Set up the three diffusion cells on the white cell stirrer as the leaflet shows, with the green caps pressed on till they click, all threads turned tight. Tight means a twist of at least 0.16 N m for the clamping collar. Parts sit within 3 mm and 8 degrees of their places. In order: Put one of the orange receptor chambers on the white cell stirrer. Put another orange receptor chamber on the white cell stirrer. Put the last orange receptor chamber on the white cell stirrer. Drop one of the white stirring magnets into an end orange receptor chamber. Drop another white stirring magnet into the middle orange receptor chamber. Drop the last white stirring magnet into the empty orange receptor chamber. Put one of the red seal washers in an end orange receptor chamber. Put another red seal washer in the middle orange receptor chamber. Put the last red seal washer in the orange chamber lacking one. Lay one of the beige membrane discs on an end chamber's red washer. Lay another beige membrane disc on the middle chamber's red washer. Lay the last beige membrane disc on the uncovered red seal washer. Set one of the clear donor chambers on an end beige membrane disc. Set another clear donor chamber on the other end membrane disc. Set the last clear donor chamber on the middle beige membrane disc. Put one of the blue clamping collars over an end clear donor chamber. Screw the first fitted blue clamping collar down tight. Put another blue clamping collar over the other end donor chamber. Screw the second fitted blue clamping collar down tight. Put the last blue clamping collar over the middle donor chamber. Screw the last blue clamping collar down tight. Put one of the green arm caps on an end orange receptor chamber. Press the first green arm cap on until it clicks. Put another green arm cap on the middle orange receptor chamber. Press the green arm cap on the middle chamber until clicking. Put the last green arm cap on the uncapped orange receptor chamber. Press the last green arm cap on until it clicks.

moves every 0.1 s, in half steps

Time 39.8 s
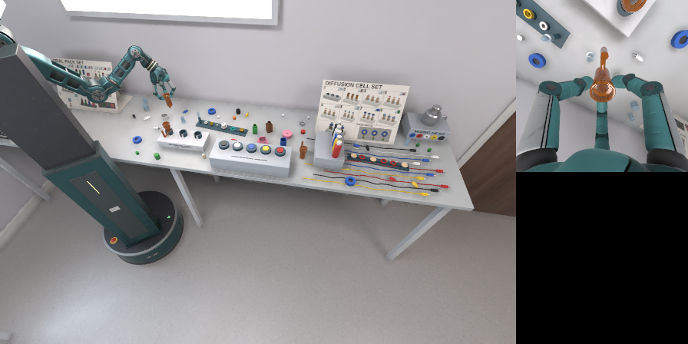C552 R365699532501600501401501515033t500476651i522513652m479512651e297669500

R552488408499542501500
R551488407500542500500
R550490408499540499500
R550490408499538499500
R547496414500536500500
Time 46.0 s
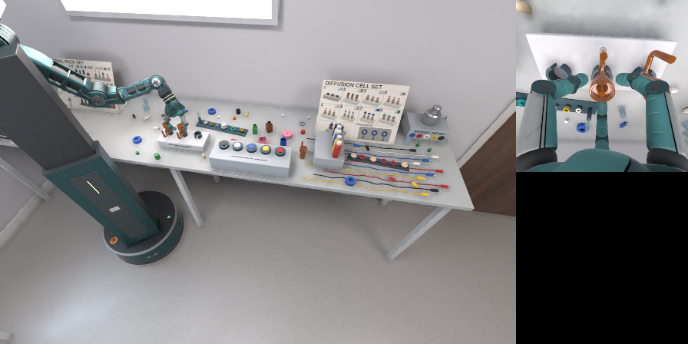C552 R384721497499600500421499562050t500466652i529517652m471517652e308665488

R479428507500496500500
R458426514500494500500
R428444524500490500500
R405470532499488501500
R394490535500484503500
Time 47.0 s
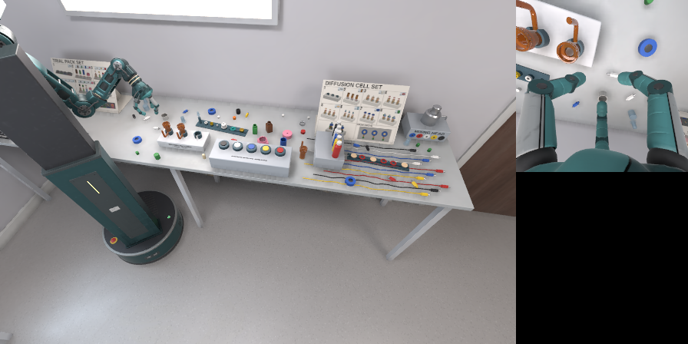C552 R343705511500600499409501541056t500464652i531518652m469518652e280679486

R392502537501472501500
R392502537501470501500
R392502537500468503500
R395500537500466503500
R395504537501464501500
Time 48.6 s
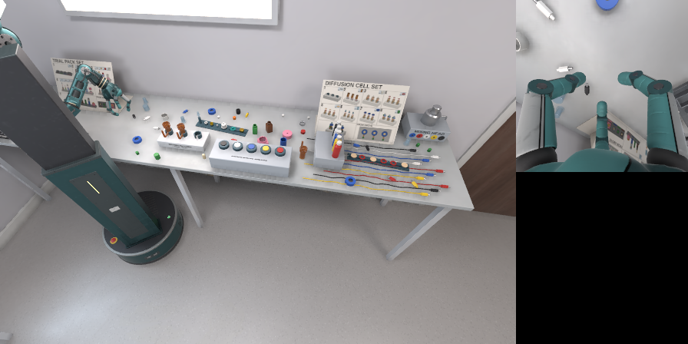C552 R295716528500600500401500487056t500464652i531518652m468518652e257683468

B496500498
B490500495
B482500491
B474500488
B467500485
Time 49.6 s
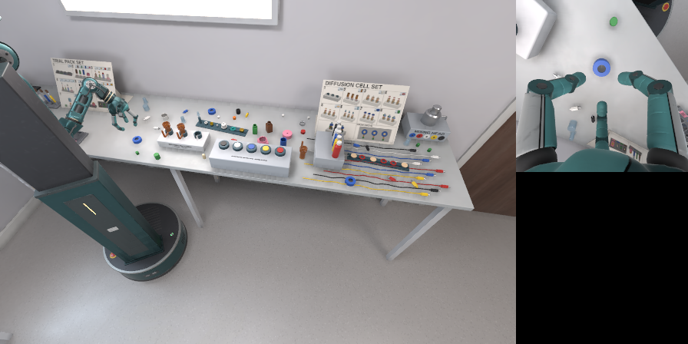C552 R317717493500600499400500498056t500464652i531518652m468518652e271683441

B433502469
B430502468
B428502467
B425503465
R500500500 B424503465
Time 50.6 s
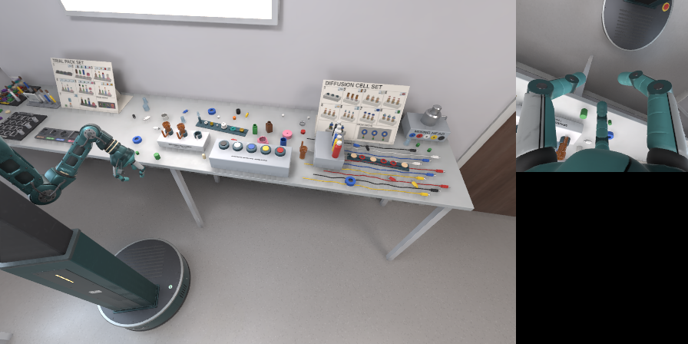C552 R351717409500600500403500522056t500464652i531518652m468518652e294683370

B435502470
B439502472
B443502474
B449501478
B455501481
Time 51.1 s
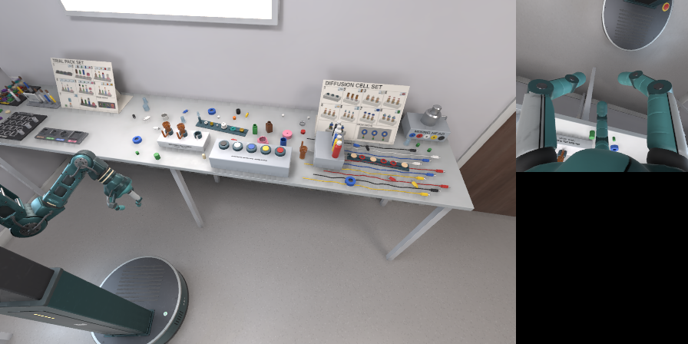C552 R359716374500600500405500531056t500464652i531518652m468518652e298683339

R499500504 B462501483
B469501485
B476501490
B483501494
R499500504 B491501497
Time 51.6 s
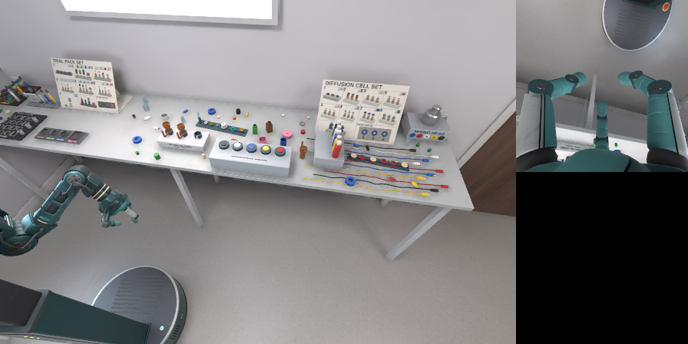C552 R361716358500600500407500535056t500464652i531518652m468518652e299683324

B498501497
B503501491
B506500481
B509500471
B513500462
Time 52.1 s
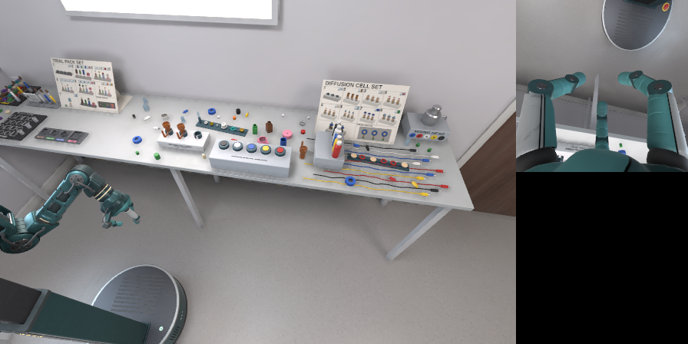C552 R364716358500600500408500540056t500464652i531518652m468518652e300683326

R502500499 B516500454
B518500446
B520499439
B523499432
B526499425
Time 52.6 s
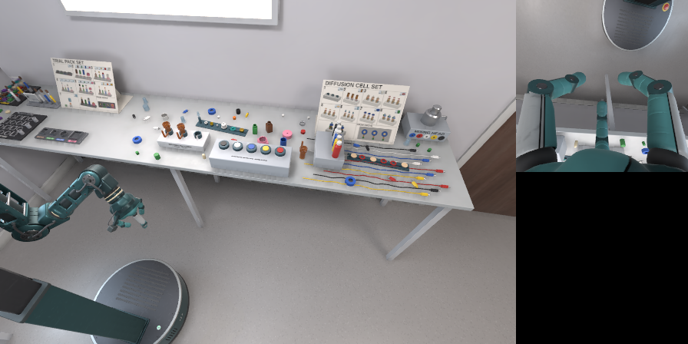C552 R374716355500600500418500557056t500464652i531518652m468518652e305683335

B528498420
B529498414
B530497411
B530497410
R500500498 B531497409
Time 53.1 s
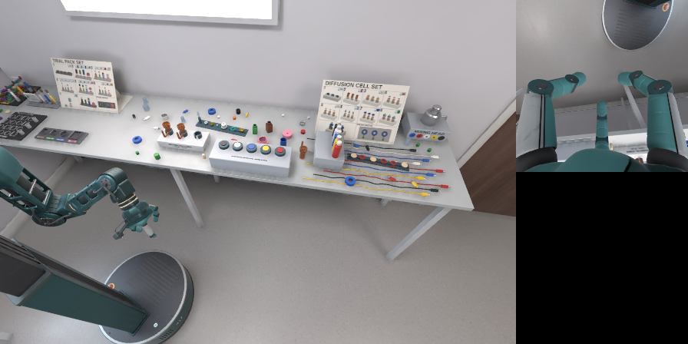C552 R387716346500600500439500579056t500464652i531518652m468518652e315683348

B531497410
B531497410
R502500499 B530497413
B530497417
B529497421
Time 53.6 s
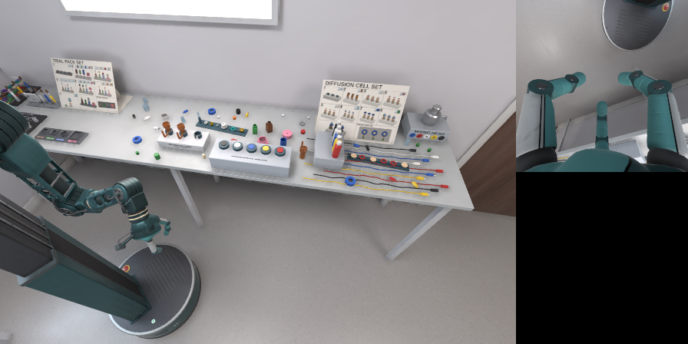C552 R398716334500600500466500594056t500464652i531518652m468518652e330683357

B526497426
B524498433
B522498441
B520498447
R499500501 B517498453
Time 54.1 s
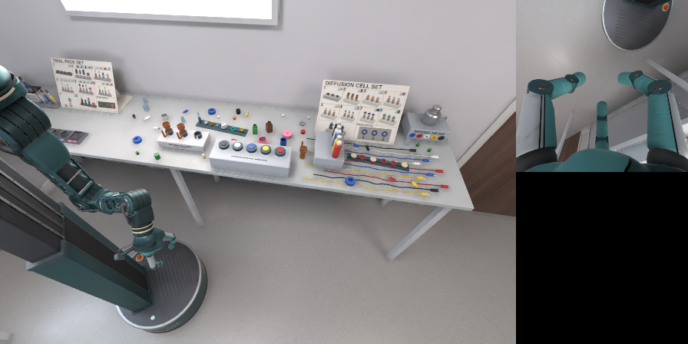C552 R403716323500600500488500599056t500464652i531518652m468518652e343683361

B514498463
B510499472
B507499480
B504499488
R499500502 B503499496
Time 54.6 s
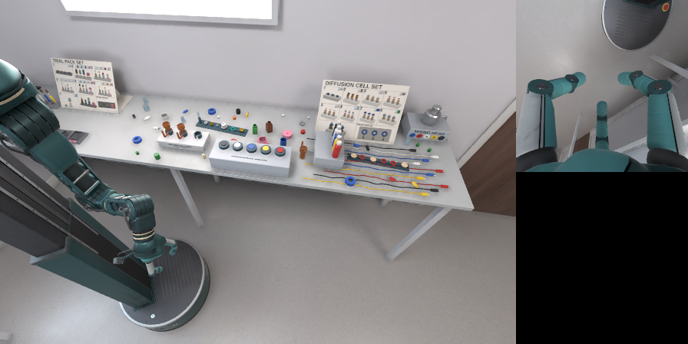C552 R405716319500600500496500600056t500464652i531518652m468518652e348683362

B508499500
B518499501
R504500501 B529499502
B538499505
B547500507
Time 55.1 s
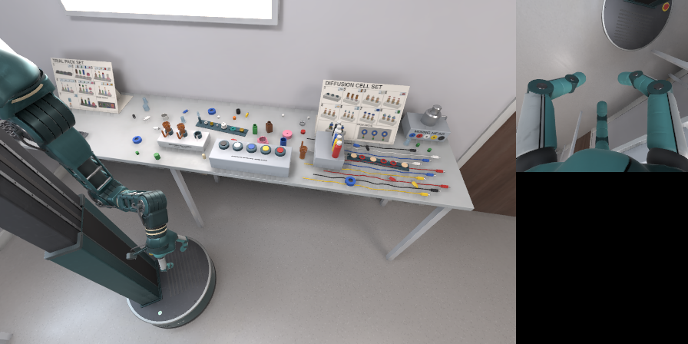C552 R416716323500600500496500600056t500464652i531518652m468518652e358683366

B555500508
B561500507
B566500506
B570500507
B571501507
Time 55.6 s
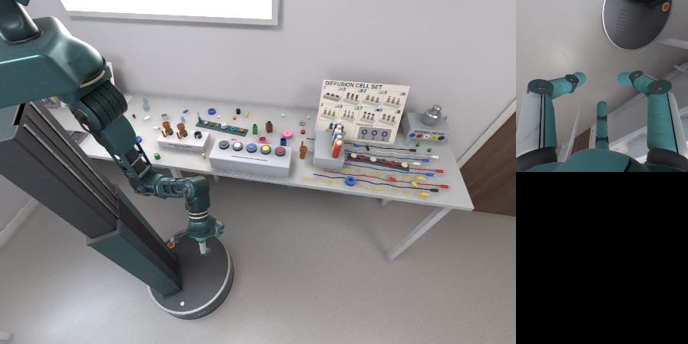C552 R448716337500600500495500600056t500464652i531518652m468518652e388683378

B572501507
R500500500 B571501506
B569501504
B564501504
B558501503
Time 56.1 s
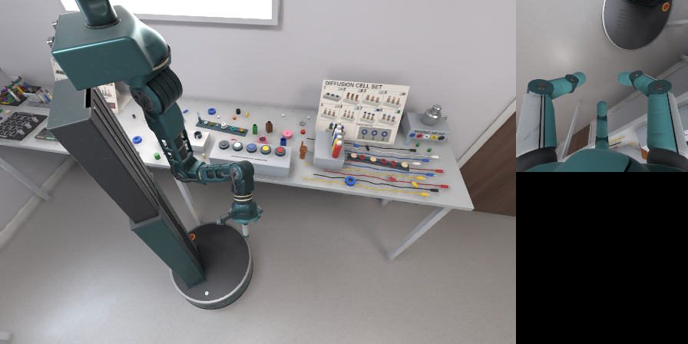C552 R481717352499600500494500600056t500464652i531518652m468518652e421683392

B551501503
B544501502
B534501500
B525501499
B514501499
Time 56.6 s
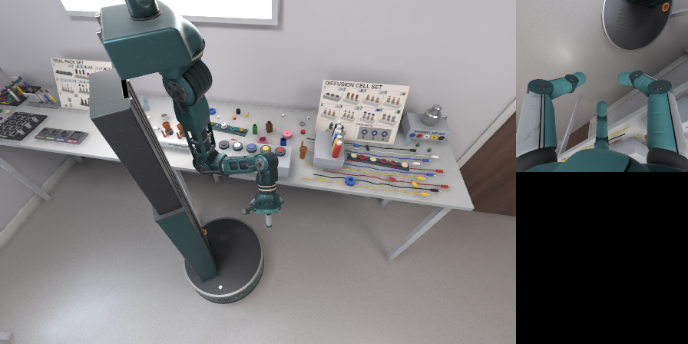C552 R499717360499600500493500600056t500464652i531518652m468518652e440683401

hold
hold
hold
hold
hold
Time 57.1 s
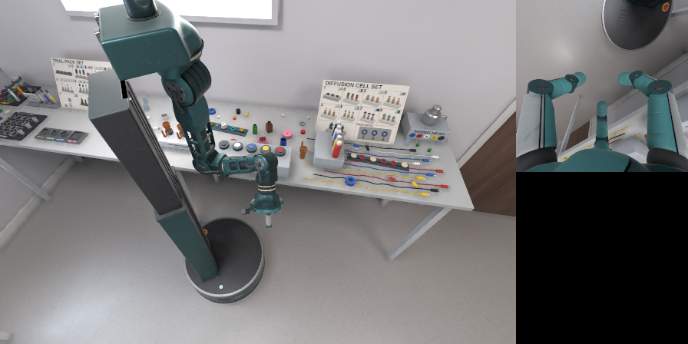C552 R498716359500600500493500600056t500464652i531518652m468518652e441683401

hold
R517500523500496500500 B500500500
R528498547500492500500
R539498567500488500500
R547498579500486500500
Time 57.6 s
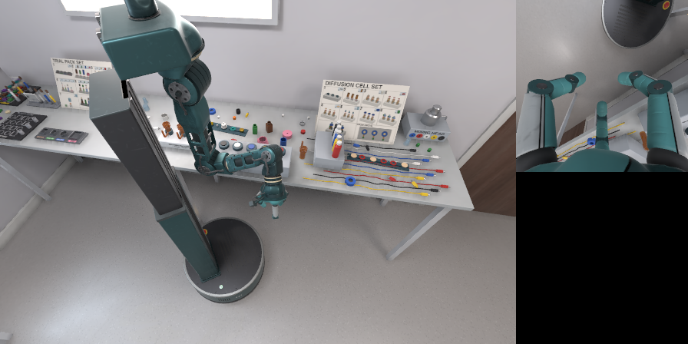C552 R505716370500600500487500599056t500463652i531518652m468518652e442683400

R553500590500486500500
R555500595501488499500
R554500596501488496500
R551498596501488490500
R547498598502490486500
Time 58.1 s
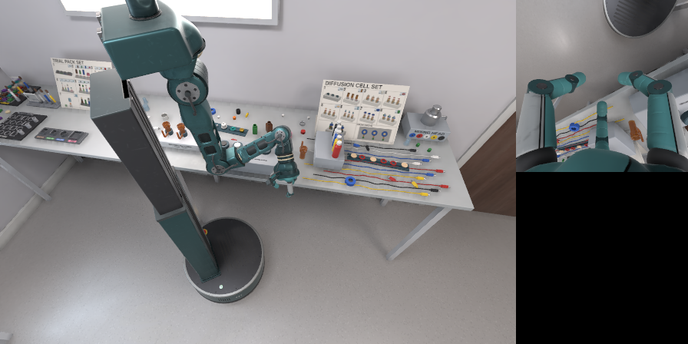C552 R519716394504600499476502597056t500463652i531518652m468518652e451683400

R544498598503494481500
R544498598507496480500
R543498599509496481500
R541498601510498482500
R540500600510500485500
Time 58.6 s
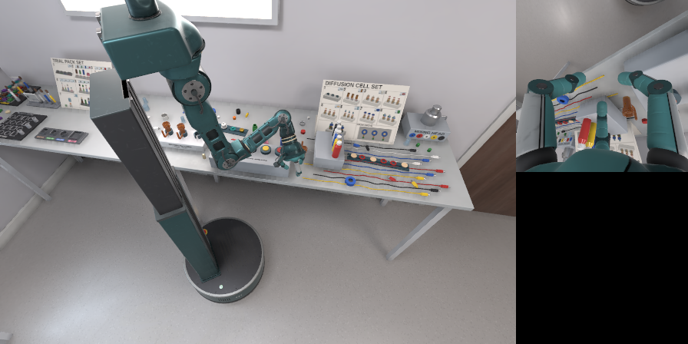C552 R530715420520598505474501596056t500463652i531518652m468518652e458682406

R539500601512502487500
R537498603512504489500
R536498601514506494500
R534500600513506498500
R534502597509508502500
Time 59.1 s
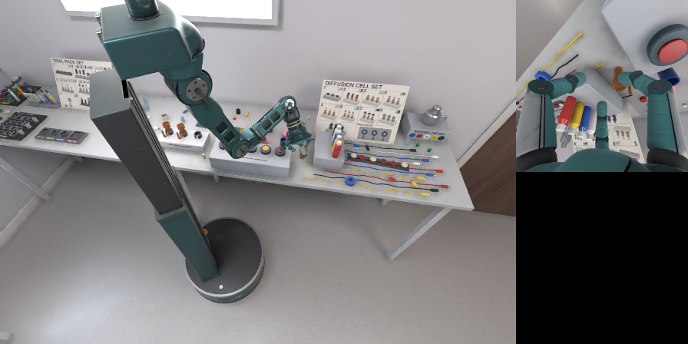C552 R540715447527595513478493597056t500463652i531518652m468518652e468678417

R534504589503508508500
R528510568497506519500
R518512546489502528500
R513514528486500528500
R508516518487498523500
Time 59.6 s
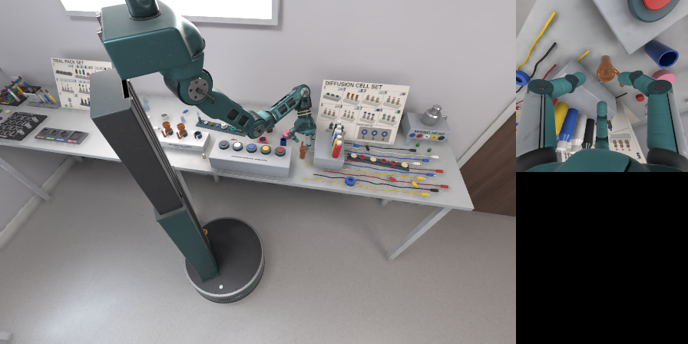C552 R545719460509599505482496598056t500463652i531518652m468518652e484666432

R505520510488498519500
R502516504491498516500
R501510501495498509500
R500504500
hold
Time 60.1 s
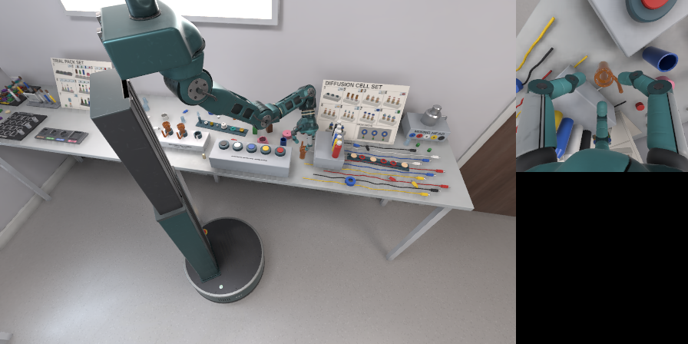C552 R545721461500600500481500598056t500463652i531518652m468518652e491659437

hold
R499494499504500493500
R499488499509500487500
R497486497512500481500
R497484497514500478500
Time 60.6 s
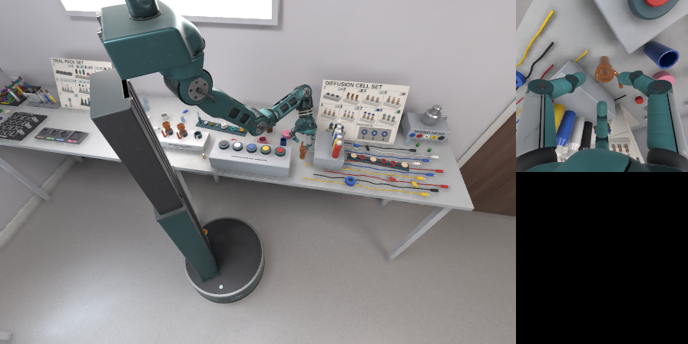C552 R545719461510599506481496598056t500463652i531518652m468518652e486664434

R496482499515500474500
R497476500515500474500
R499470499514500478500
R499466499513500479500
R499466499510500482500
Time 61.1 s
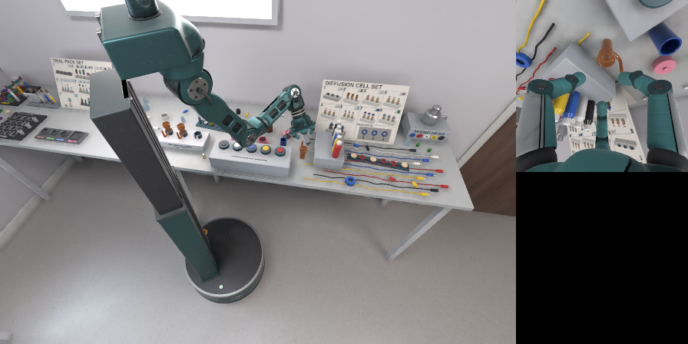C552 R545712461531593519479488597056t500463652i531518652m468518652e476672427

R499470499509500487500
R500480500
hold
hold
hold
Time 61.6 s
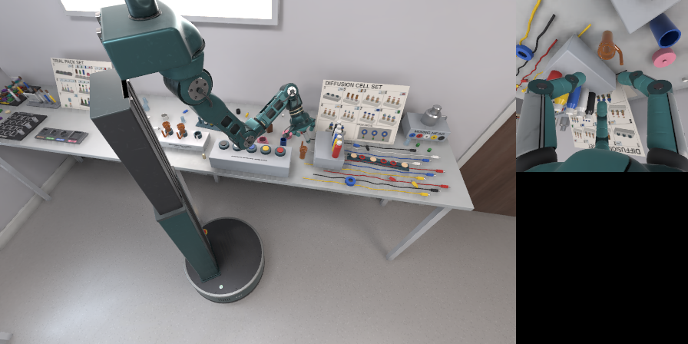C552 R545708461534591521479485597056t500463652i531518652m468518652e474674425

B500500501
B500500510
B501500527
B502500546
R497500503499500499500 B503500559
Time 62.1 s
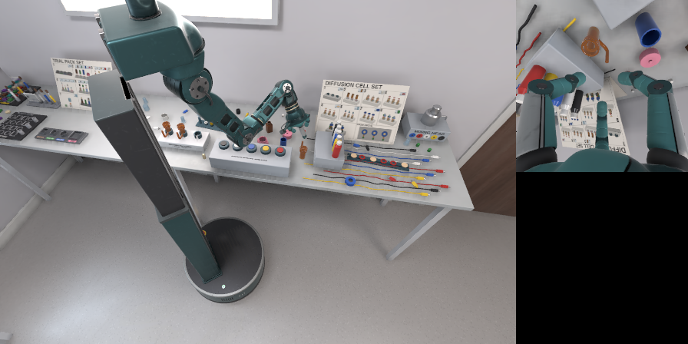C552 R539708472532591524470485594056t500463652i531518652m468518652e472674428

B504500565
B504500564
B503500556
B501500541
B501500522
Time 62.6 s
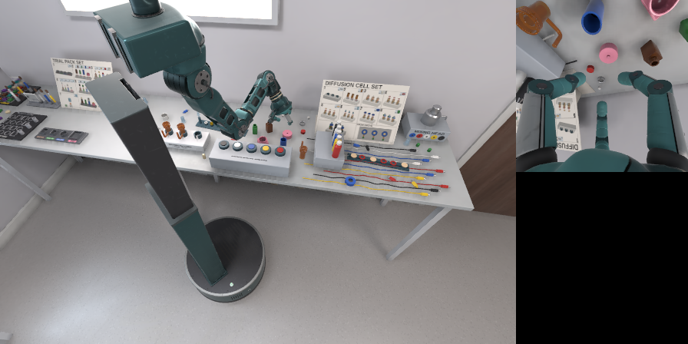C552 R522708493528591529453486587056t500463652i531518652m468518652e465674438

hold
R503500498
hold
hold
hold
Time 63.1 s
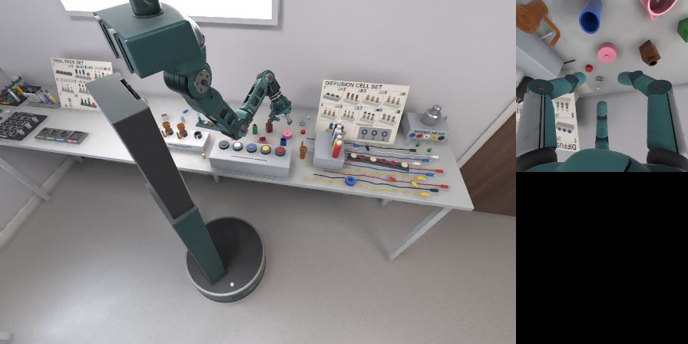C552 R523708493527591530452486587056t500463652i531518652m468518652e464674439

hold
R512506481504508500500
R528512461509516499500
R538518448513520499500
R544518442515524498500
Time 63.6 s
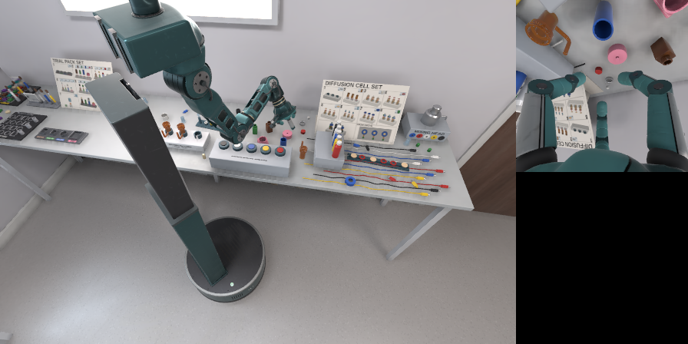C552 R528711485531589533462480590056t500463652i531518652m468518652e465676434

R550522433510530501500
R554524428501532506500
R555528430495534510500
R551530435491532515500
R540526454485524521500
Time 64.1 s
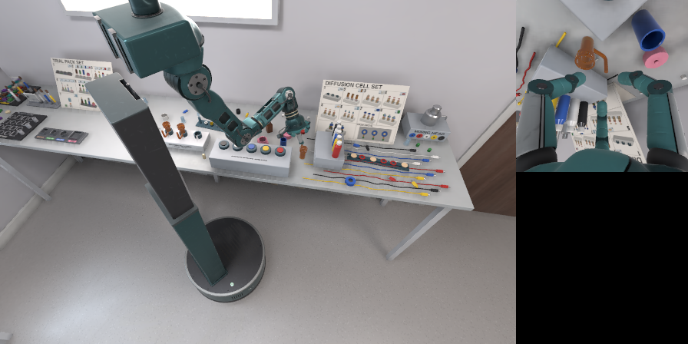C552 R542718468532592523490480597056t500463652i531518652m468518652e471675430

R527522471481516526500
R518520484479510527500
R513522487482508528500
R511520491484504527500
R507520493486502523500
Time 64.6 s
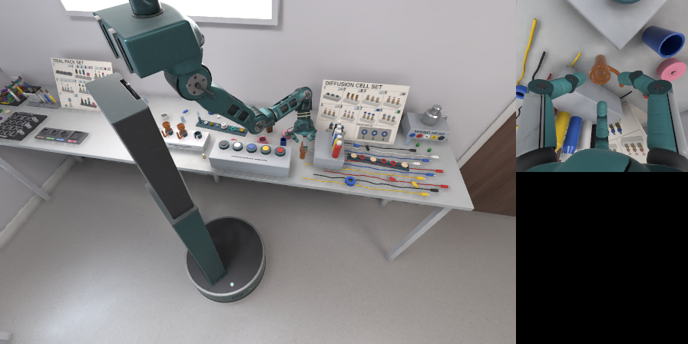C552 R545724463510599505500495600056t500463652i531518652m468518652e486665437

R505520497488502519500
R502518499491502515500
R500510500495500510500
hold
hold
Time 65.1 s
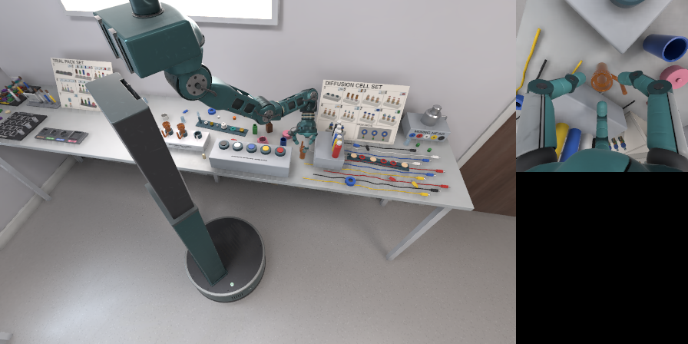C552 R545727463500600500501500600056t500463652i531518652m468518652e493657442

hold
R500516500
R502532499
R503536501
R501530502
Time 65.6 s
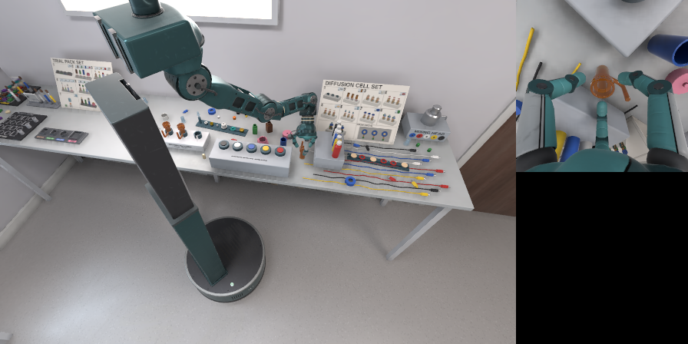C552 R546732463500600500501500600056t500463652i531518652m468518652e495655443

R500516500
hold
R500500500
hold
hold
R500500500t500502500i498499500m502499500
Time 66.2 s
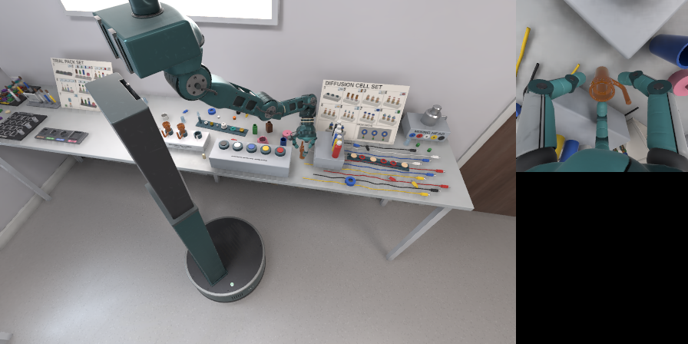C552 R546734463500600500501500600056t500464652i531518652m469518652e496653444

Rt500504500i496498500m504498500
Rt500504500i496498500
Rt500504500i496498500m504498500
Rt500504500i496498500m504498500
Rt500504500i496498500m504498500
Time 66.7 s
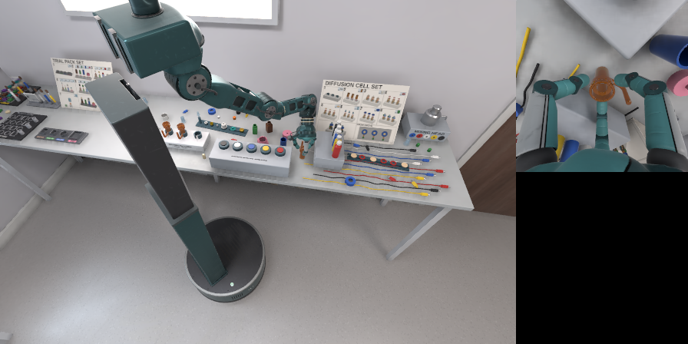C552 R546734463500600500501500600043t500470652i526515652m474515652e496654444

Rt500504500i496498500m504498500
Rt500504500i496498500m504498500
Rt500504500i496498500m504498500
Rt500499500i499499500m501500500
Rt500506498i490494496m509495496
Rt500514494i481489490m518489491
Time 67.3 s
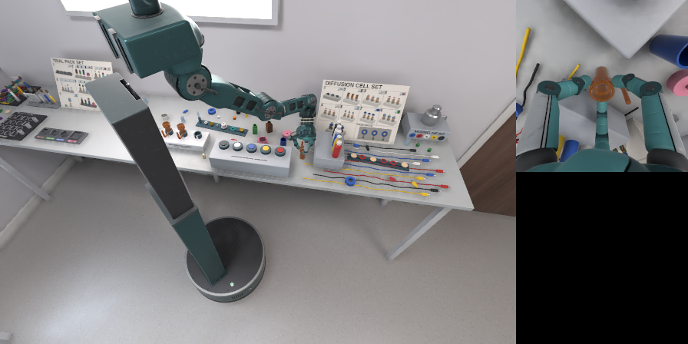C552 R546734463500600500501500600035t500474652i522513652m478513652e496654444

Rt500519492i476486486m524486487
hold
Rt500518492i478487488
hold
Rm522487488
R500498500501500497500
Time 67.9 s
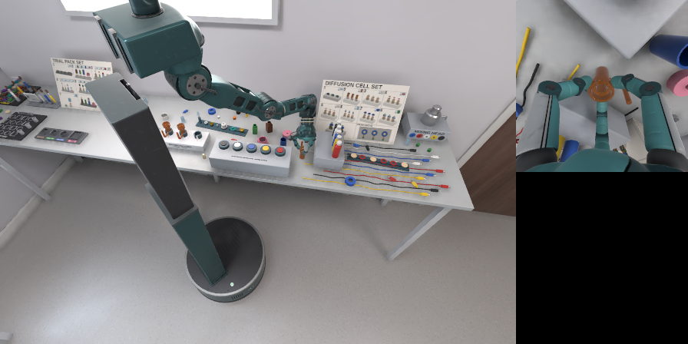C552 R546734463500600500501500600033t500475652i521512652m478512652e496654444

R500488500504500491500
R497478499508500483500
R496470498514500477500
R495464496519500469500
R495456496522500463500
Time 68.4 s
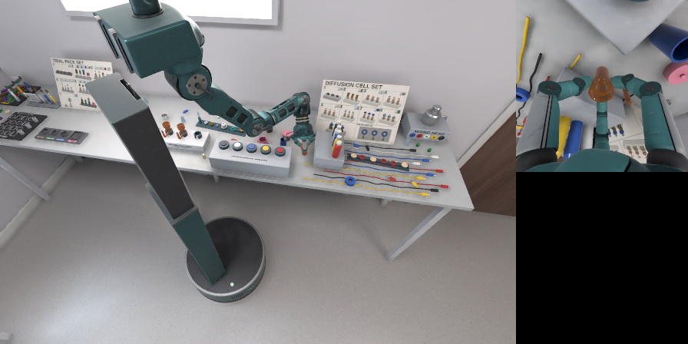C552 R545727463520597511500489599033t500475652i521512652m478512652e483667436

R494442499525500456500
R493428500525498454500
R473414505518484461500
R446406512504468472500
R413426519490454480500
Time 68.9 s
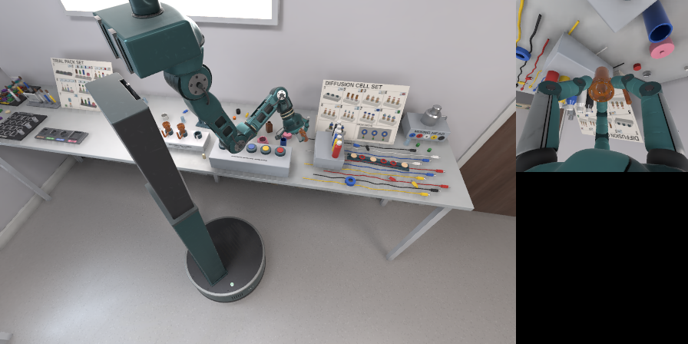C552 R538706464546584528480479596033t500475652i521512652m478512652e465678424

R387458526483444487500
R374482529478440495500i479487488m522486487
R374488529477438498500
R378492527477436498500i479487488m522486487
R382494527479434497500i479487488m522486488
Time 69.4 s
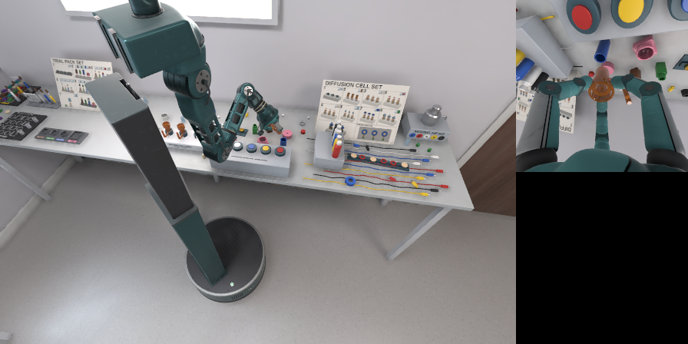C552 R506702471533588533432498574033t500475652i521512652m479512652e449683415

R387492526480434498500i479487488m522486488
R391492526479434501500m522486488
R394494526478434499500m522486488
R395494525480434498500m521486488
R398494526481434500500m521486488
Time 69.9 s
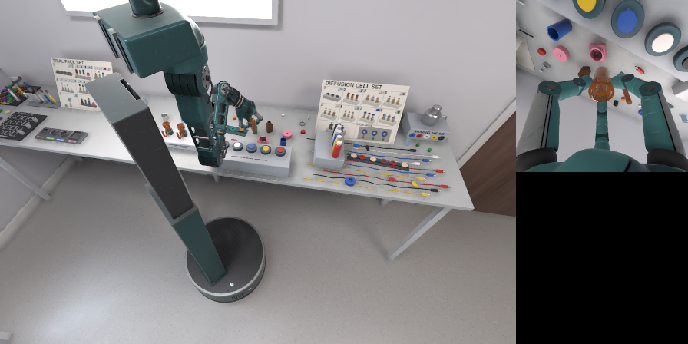C552 R478700477516594531403509524033t500475652i521512652m479512652e444683409

R400494525481434500500m521486488
R403494525481434500500m521486488
R403494525480434498500m521486488
R404492524482434497500i479487489m521486488
R402494524482434497500i479487489m521485488
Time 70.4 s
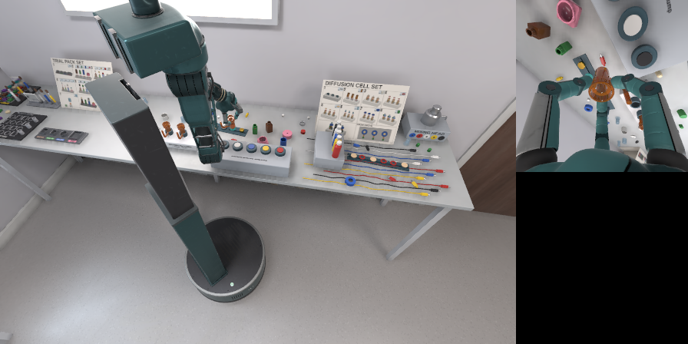C552 R452699483504598519407510465033t500475652i521512652m479512652e442683413

R402494524481436500500i479487489m521485488
R402494524480436498500i479487489m521485488
R400492525482436497500i479487489m521485488
R399492523485436498500i479487489m521485488
R397494524487436499500i479487489m521485488
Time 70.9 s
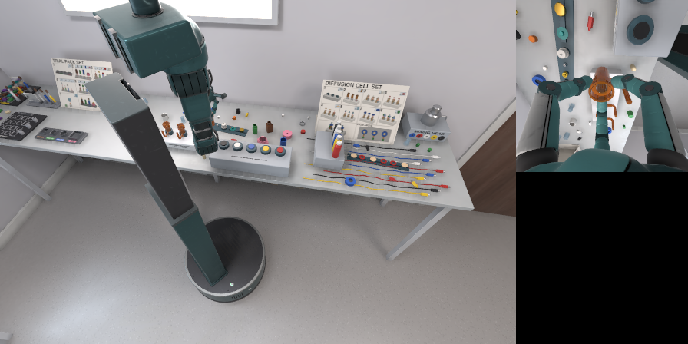C552 R426697489500600503442503419033t500475652i521512652m479512652e436681423

R399494523490438499500i479487489m521485488
R408500520496448500500i479487488m521485487
R421510517498458501500i479487488m521485487
R444522512499472503500i479487489m521485488
R467530507501486502500i479486489m521485488
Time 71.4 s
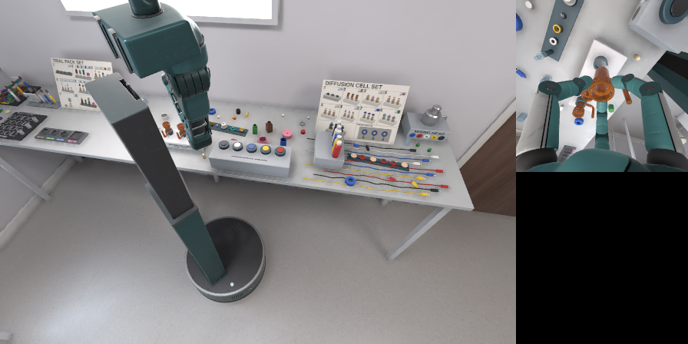C552 R406700493501600499477499403033t500475652i521512652m479512651e429679429

R485524502501496502500i479486489m521485488
R496510500i479486488m521485488
Ri479486488m521485488
Ri479486488m521485488
R502502499i479486488m521485488
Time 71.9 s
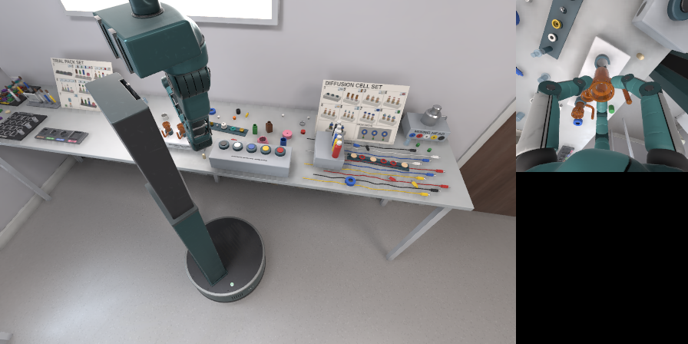C552 R405702493500600500477500403033t500475652i521512652m479512651e430679428

R502518499502500499500i479486488m521485488
R501536497504500500500i479486488m521485488
R501548497i479486488m521485488
R501550497502500499500i479486488m521485488
R502542499i479486488m521485488
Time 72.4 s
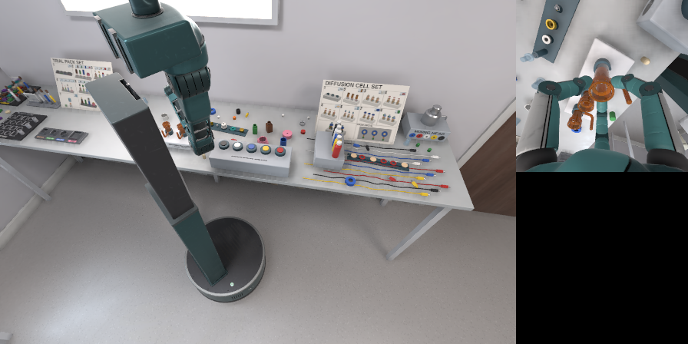C552 R405712493501600502478502403033t500475652i521512652m479512652e432681424

R502530499i479486488m521485488
R500516500i479486488m520485488
Ri479486488m520485488
Ri479486488m520485488
Ri479486488m520484488
Ri479486488m520484488
R500504500t500518491i479486488m520484488
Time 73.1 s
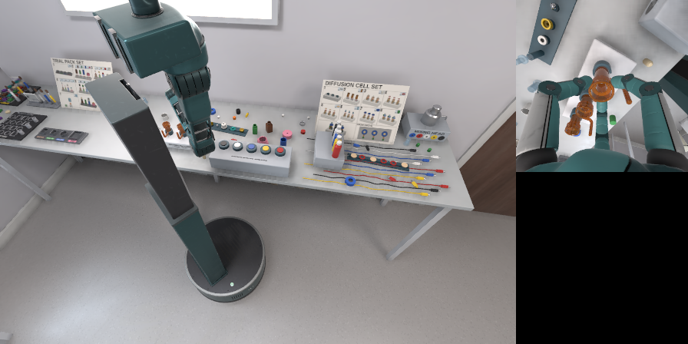C552 R405715493501600502477502403033t500475652i521512652m479512651e433681422

R500508500i479486488m520484488
R500512500i479486488m520484488
R500512500t500518492i479486488m520484488
R500512500i479486488m520484488
R500512500i479486488m520484488
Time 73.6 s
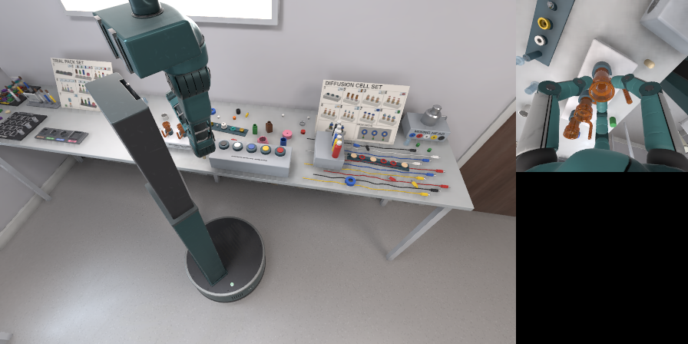C552 R405718493501600502477502403032t500475651i521512652m479512651e433681421

R501512502i479486488m520484488
R501512502i479486488m520484488
R500510500i479486488m520484488
R500510500i479486488m520484488
R500512500i479486488m520484488
